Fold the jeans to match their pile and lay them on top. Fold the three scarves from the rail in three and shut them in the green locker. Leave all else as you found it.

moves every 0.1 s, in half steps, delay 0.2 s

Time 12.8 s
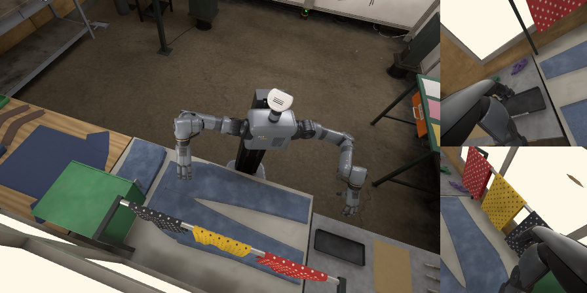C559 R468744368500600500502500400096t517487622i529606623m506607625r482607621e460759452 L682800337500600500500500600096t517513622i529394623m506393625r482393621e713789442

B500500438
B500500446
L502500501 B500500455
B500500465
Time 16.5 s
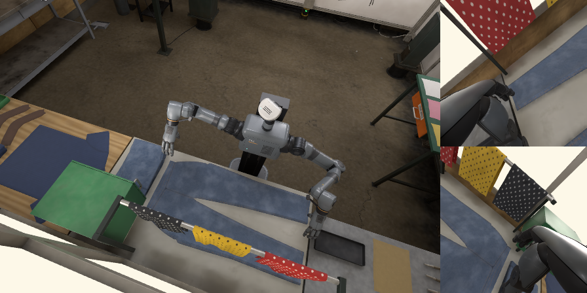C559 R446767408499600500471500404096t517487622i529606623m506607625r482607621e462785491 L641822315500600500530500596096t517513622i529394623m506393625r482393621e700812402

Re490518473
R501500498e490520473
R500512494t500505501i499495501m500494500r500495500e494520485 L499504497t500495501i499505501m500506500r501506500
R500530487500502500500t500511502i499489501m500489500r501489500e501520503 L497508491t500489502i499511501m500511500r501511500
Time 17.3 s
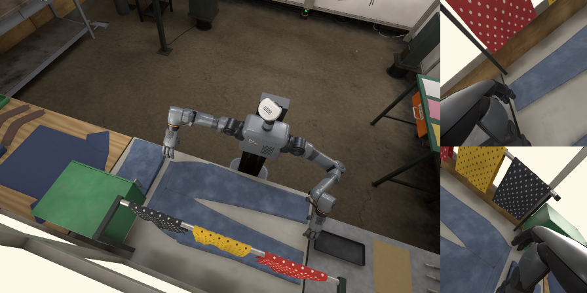C559 R446775404499600500468500405082t517497624i528595625m506596625r483596621e460795485 L641824312500600500529499596082t517503624i528405625m506404625r483404621e699812401

R490586453500510500500t500499500i500499500m500498500r500499500 L491524463t500499500i500501500m500502500r500502500
R490584453500510500500t500501500i500496500m500495500r500495500 L491526463t500496500i500502500r500504500
R489582450498508499500t500500499i500498499m500495500e504502508 L490526461t501481499i499510500m500506500
R488578448498510499500t500501499i500498500 L488526460t500501500i500500499m500502500r500502500
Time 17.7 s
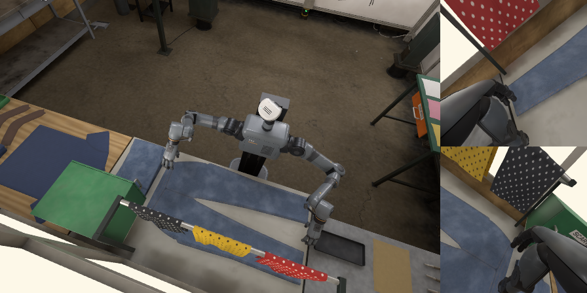C559 R444795394500600501462501408069t517505624i527589625m506591625r484590621e461802487 L639830304500600501529499596067t517494624i527411625m506409625r484411621e697812396

R486576447500510500500t500502500r500499500 L488526458t500496500i500503500m500503500r500501500
R485574444499508502500t500511500i499493500m500496500 L489528456t499509500i500497500
R483570442497510501500t501523498i499486499m500493499 L487526456m500501500
R484568440498510499500t500502500i500499500m500499500 L487526456i500499500
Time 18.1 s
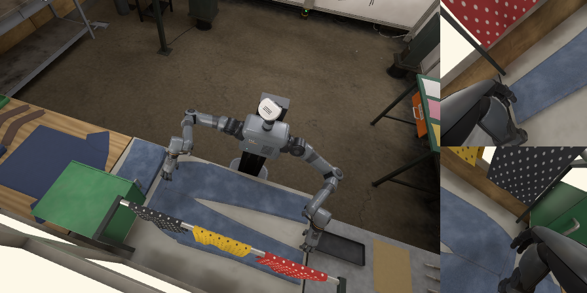C559 R441812382500600501456501410064t517506624i527586625m506586625r484586621e461800487 L636836294500600501529499596058t517488624i527415625m506413625r484413621e693813390

R484566440498508499500t500492500i501506500m500503500 L487526456
R483564437497508501500 L486526453
R481560437497510501500 L486528453
R479556436497510501500 L486528453
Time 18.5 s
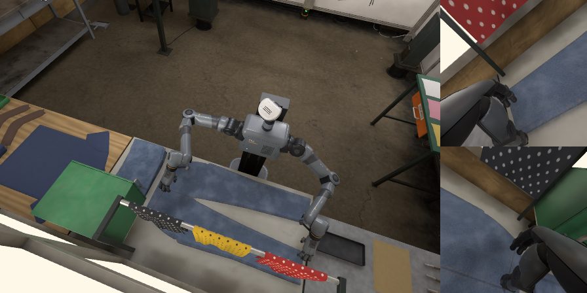C559 R437828369501600501450501414056t517511624i527584625m506585624r484586621e459794481 L633842284500600501529499596062t517493624i527414625m506414625r484413621e687816383

R480554434498510499500 L484526453
R478554432498508499500 L485526451
R474552431499506502500 L483528448
R469550429499506502500 L481528448
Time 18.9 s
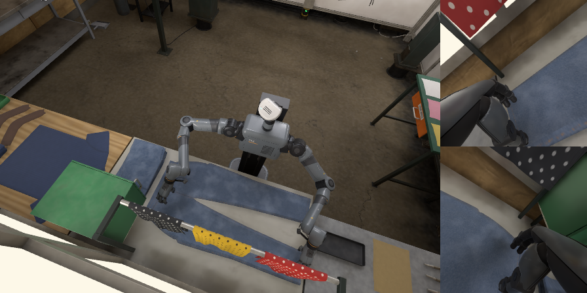C559 R433840355501600500443501417062t517507624i527586625m506586624r484586621e456796468 L630848273500600501529499596062t517493624i527414625m506414625r484413621e679818376

R465546427 L482528446
R462544424499504502500 L483528442498500499500
R462538429499506502500 L482524446
R464532438499506502500 L485522451
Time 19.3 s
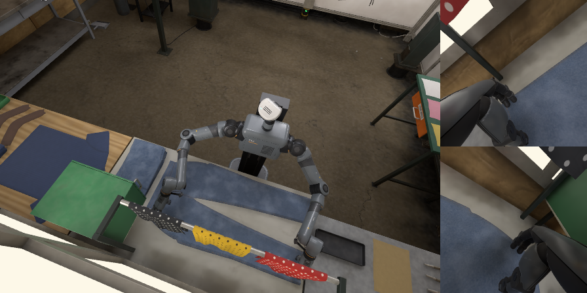C559 R425852340501600501441501419062t517507624i527586625m506586624r484586621e458809450 L626854261500600501529499596062t517493624i527414625m506414625r484413621e668819368

R470524450 L490518461
R478514463497504501500 L492512472
R486506479 L495506484
R494502494
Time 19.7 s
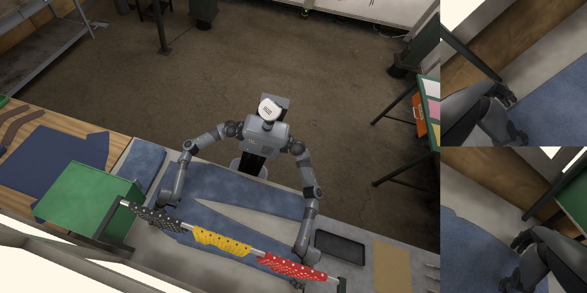C559 R419859327500600501438501421062t517507624i527586625m506586624r484586621e464813433 L623859251500600501529499596062t517493624i527414625m506414625r484413621e655816361

hold
R500498500500500500500 L500498500
hold
hold
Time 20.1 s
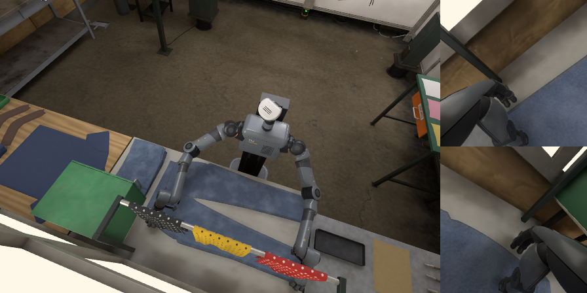C559 R417859325500600500437500422062t517507624i527586625m506586624r484586621e466813429 L623859250500600500529500596062t517493624i527414625m506414625r484413621e652815360

R500504500 L500502500
R499510502 L499508502
R499514502 L499514502
R500516500 L500516500
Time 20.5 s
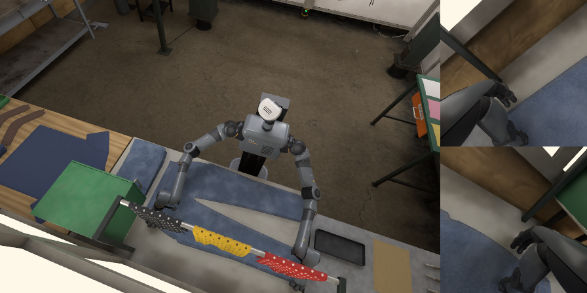C559 R417859325500600500437500422062t517507624i527586625m506586624r484586621e466813428 L623859250500600500529500596062t517493624i527414625m506414625r484413621e652815360

R500514500 L502514501
R500510500 L502510501
R500506500 L502510501t500500499
R500508500t499500500
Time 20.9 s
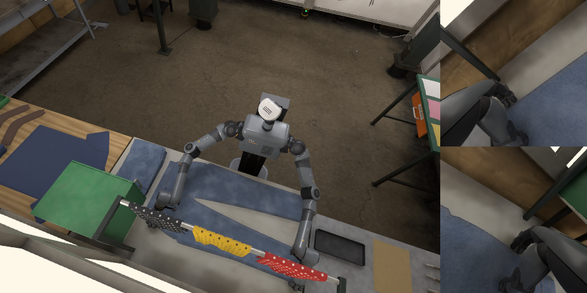C559 R417863325500600500437500422063t517507624i527586625m506586624r484586621e466815428 L623862250500600500529500596063t517493624i527414625m506414625r484413621e651816360

hold
R500508500
hold
L500510500
hold
R500510500
Lt500500501
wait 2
Rt500502500i500499500m500499500r500495500 Lt500499500r500504500
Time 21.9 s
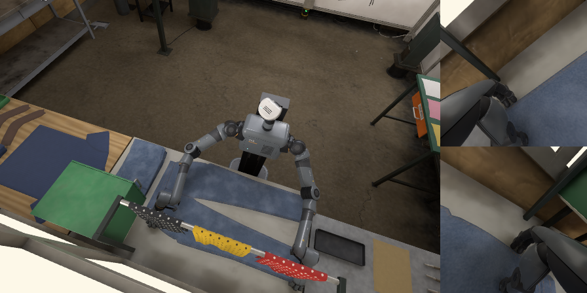C559 R417863325500600500437500422062t517508624i527586625m506586624r484586621e467815428 L623862250500600500529500596063t517493623i527414625m506414624r484413621e651816360

Rt501509500i500495500m500497500r501494500 Lt500492500i500503500m500502500r501506500
Rt500502500i500499500m500499500r500497500 Lt501482499i499509500m500505500
R498510499t501511500i500494500m500497500r500497500 Lt502472496i499514499m500508499
Rt500501500i500501500m500499500r500502500 Lt501476496i499512499m500508499r500503500
Lt500488498m500508499r501508500
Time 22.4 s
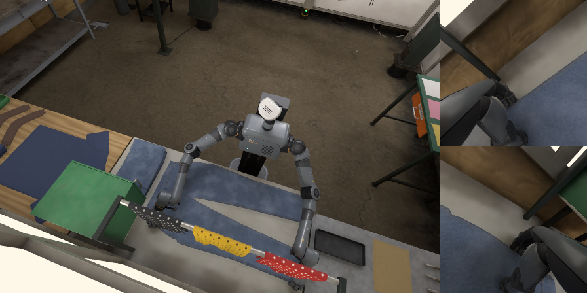C559 R417863326501600500437501422058t517509624i527583625m506584624r484581621e467815428 L623862250500600500529500596057t517489624i527417625m506415624r484418621e650816360

Rt500501500i500499500r500498500 Lt499499500m500505500r501507500
Rt500507500i500495500m500498500r501494500 Lt499508502i500498500m500500501r500502500
Rt500503500i500498500r500499500 Lt499515502i501493501m500495501r500495500
R498508499t500506500i500498500r500498500 Lt499517502i501492501m500494501r499494500
